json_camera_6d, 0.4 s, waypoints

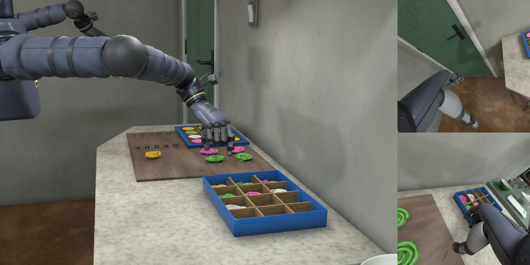R 53 44 1287, 6 95 29, 71 16 -68, 44, tips 15 6 124, 15 87 125, 6 44 74, -10 40 66, -21 39 59. L -390 -293 1893, 0 97 24, -68 18 -71, 96, tips 15 12 123, 21 -106 124, 4 -106 125, -13 -107 122, -28 -104 102. Base. Camera 436, 0 -97 -24
{"right": {"position": [0.053, 0.044, 1.287], "rotation": [0.698, -0.252, 0.671, 0.714, 0.162, -0.682], "gripper": 0.044, "thumb": [0.015, 0.006, 0.124], "index": [0.015, 0.087, 0.125], "middle": [0.006, 0.044, 0.074], "ring": [-0.010, 0.040, 0.066], "little": [-0.021, 0.039, 0.059]}, "left": {"position": [-0.390, -0.293, 1.893], "rotation": [0.731, 0.160, -0.663, -0.682, 0.176, -0.710], "gripper": 0.096, "thumb": [0.015, 0.012, 0.123], "index": [0.021, -0.106, 0.124], "middle": [0.004, -0.106, 0.125], "ring": [-0.013, -0.107, 0.122], "little": [-0.028, -0.104, 0.102]}, "base": [0.000, 0.000, 0.000]}

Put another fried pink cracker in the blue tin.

{"right": {"position": [0.037, 0.013, 1.433], "rotation": [0.647, -0.207, 0.733, 0.762, 0.151, -0.630], "gripper": 0.044, "thumb": [0.015, 0.006, 0.124], "index": [0.015, 0.087, 0.125], "middle": [0.006, 0.044, 0.074], "ring": [-0.010, 0.040, 0.066], "little": [-0.021, 0.039, 0.059]}, "left": {"position": [-0.390, -0.293, 1.893], "rotation": [0.731, 0.160, -0.663, -0.682, 0.176, -0.710], "gripper": 0.096, "thumb": [0.015, 0.012, 0.123], "index": [0.021, -0.106, 0.124], "middle": [0.004, -0.106, 0.125], "ring": [-0.013, -0.107, 0.122], "little": [-0.028, -0.104, 0.102]}, "base": [0.000, 0.000, 0.000]}
